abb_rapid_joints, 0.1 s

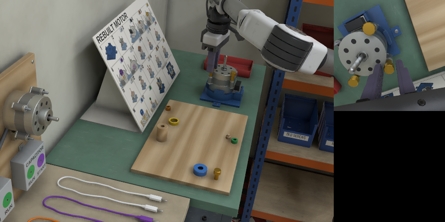R joints -44 109 85 111 70 88 -51, 677 -113 114, 0 0 -100, 29 96 0, 24. Torso joints 588. Camera 635 1193 737, 11 -84 -53, -98 -18 8
MoveAbsJ [-43.6,109.5,85.0,110.8,70.0,87.6,-51.0], vmax, fine, tool0;
g_MoveTo 23.7;
Set_torso [587.9];

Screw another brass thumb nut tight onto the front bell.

MoveAbsJ [-43.6,109.0,84.8,110.9,70.3,87.9,-82.1], vmax, fine, tool0;
